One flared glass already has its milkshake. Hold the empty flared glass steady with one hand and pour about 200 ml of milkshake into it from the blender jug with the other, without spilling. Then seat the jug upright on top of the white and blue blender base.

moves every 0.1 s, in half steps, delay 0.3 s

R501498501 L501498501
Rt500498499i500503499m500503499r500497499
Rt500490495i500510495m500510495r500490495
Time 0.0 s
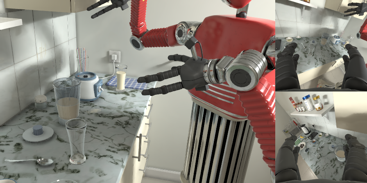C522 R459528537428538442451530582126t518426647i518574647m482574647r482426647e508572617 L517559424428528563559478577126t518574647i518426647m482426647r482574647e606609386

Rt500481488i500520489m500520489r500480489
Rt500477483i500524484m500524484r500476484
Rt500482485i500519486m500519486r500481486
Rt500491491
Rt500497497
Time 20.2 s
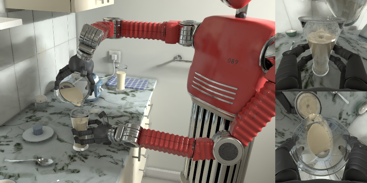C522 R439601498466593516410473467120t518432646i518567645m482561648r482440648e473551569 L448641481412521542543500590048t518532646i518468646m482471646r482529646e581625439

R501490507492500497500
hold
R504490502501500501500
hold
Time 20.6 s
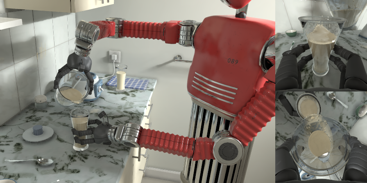C522 R438602500472596504408475471120t518432646i518567645m482561648r482440648e475552576 L448641481412521542543500590048t518532646i518468646m482471646r482529646e581625439

Ri499455504m499434488r499566488
hold
hold
hold
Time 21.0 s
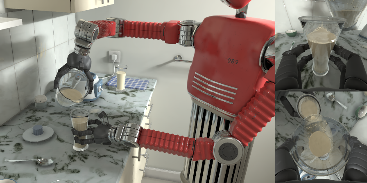C522 R438601500473596502408475471120t518432646i518567645m482561648r482440648e476552578 L448641481412521542543500590048t518532646i518468646m482471646r482529646e581625439

hold
hold
hold
hold
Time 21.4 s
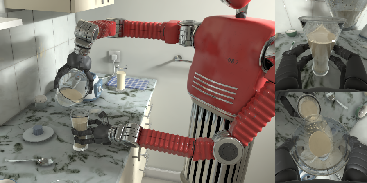C522 R438601500473596502408475471120t518432646i518567645m482561648r482440648e476552578 L448641481412521542543500590048t518532646i518468646m482471646r482529646e581625439

hold
hold
hold
hold
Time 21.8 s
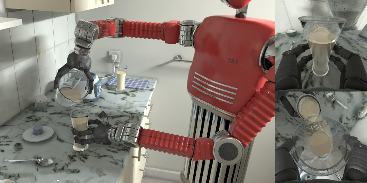C522 R438601500473596502408475471120t518432646i518567645m482561648r482440648e476552578 L448641481412521542543500590048t518532646i518468646m482471646r482529646e581625439

R504492504500502500500
R504490507496504498500
R505488514490508495500
R507486520486512494500
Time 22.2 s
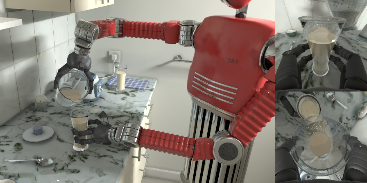C522 R438601500473596502408475471120t518432646i518567645m482561648r482440648e476552578 L448641481412521542543500590048t518532646i518468646m482471646r482529646e581625439

R511484525483518493500
R516482526481522493500
R520480528479524495500
R524480530479524495500
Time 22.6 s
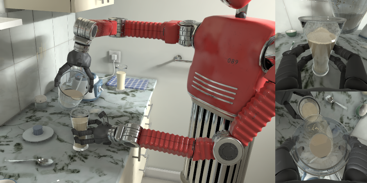C522 R439601503479597494404478481120t518432646i518567645m482561648r482440648e478553583 L448641481412521542543500590048t518532646i518468646m482471646r482529646e581625439

R525480528480524496500
R527480527480526496500
R530480527482526498500
R530478530483526499500
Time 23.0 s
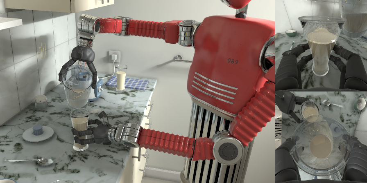C522 R442598509482596480402482502120t518432646i518567645m482561648r482440648e483553595 L448641481412521542543500590048t518532646i518468646m482471646r482529646e581625439

R527478535482528500500i499456504m499434488r499566488
R522476542482528500500
R517474549483528502500
R510470556484530503500
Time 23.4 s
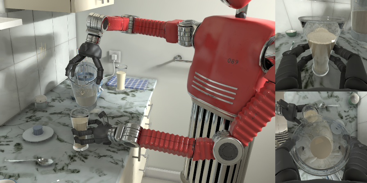C522 R447595515478593469404486525120t518432646i518567645m482561648r482440648e492551606 L448641481412521542543500590048t518532646i518468646m482471646r482529646e581625439

R505470563486530502500 L503496500
R501470567487530504500 L503500500
R496468573487530506500 L503502500
R493466576487530506500 L504502499
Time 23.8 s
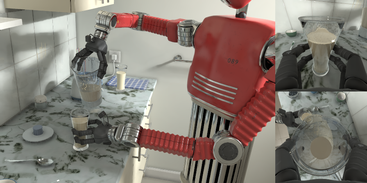C522 R449591525469587462413490547120t518432646i518567645m482561648r482440648e505549619 L448641481412521542543500590048t518532646i518468646m482471646r482529646e581625439

R490466579487530506500
R489468580490530507500 L503496500
R487468581491532508500e564498523
R487470581491532508500e560502519
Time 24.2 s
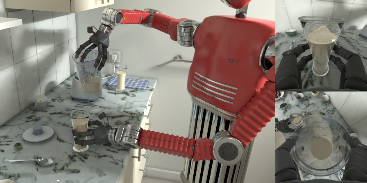C522 R447585541457581461426494567120t518432646i518567645m482561648r482440648e521545628 L448643481412521542543500590048t518532646i518468646m482471646r482529646e580625438

R487474584491532508500i499456504m499433488r499566488e556502514
R486478586493532507500i499456504m499433488r499566488e550498511
R484478587495534507500i499456504m499433488r499566488
R484482587497534506500i499456504m499433488r499566488
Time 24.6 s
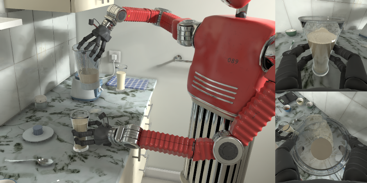C522 R443580559444575466445496583120t518432646i518567645m482561648r482440648e535544634 L448643481412521542543500590048t518532646i518468646m482471646r482529646e580624438

R484484584498534504500i499456504m499433488r499566488
R484488587500534503500i499456504m499433488r499566488
R484494587500534503500i499456504m499433488r499566488e514500501
R483496588500536503500i499456504m499433488r499566488e508502500
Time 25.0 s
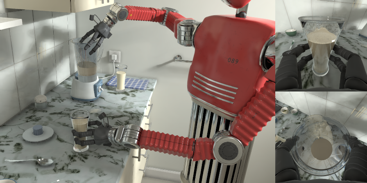C522 R438577579433571479468498595120t518432646i518567645m482561648r482440648e545543636 L448643481412521542543500590048t518532646i518468646m482471646r482529646e580624438

R484496584500534500500i499456504m499433488r499566488
R486498580500532500500i499456504m499433488r499566488
R488500567501528501500i499456504m499433488r499566488
R492504553501522501500i499456504m499433488r499566488
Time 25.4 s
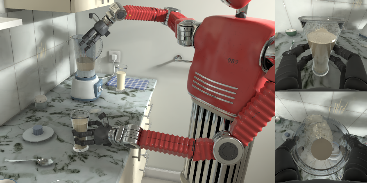C522 R433577598429570496493499600120t518432646i518567645m482561648r482440648e549542636 L448643481412521542543500590048t518532646i518468646m482470646r482529646e580625438

R494506538500516500500i499456504m499433488r499566488
R497506524500512500500i499456504m499433488r499566488e492510500
R499508514i499456504m499433488r499566488e494508500
R502510509501504501500i499456504m499433488r499566488
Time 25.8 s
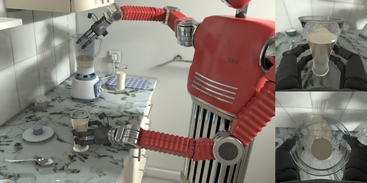C522 R430579613430570510513499599120t518432646i518567645m482561648r482440648e548541636 L448643481412521542543500590048t518532646i518468646m482470646r482529646e580625438

Ri499456504m499433488r499566488
R506496500i498456504m499433488r499566488
Ri498456504m499433488r499566488
Ri498456504m499433488r499566488
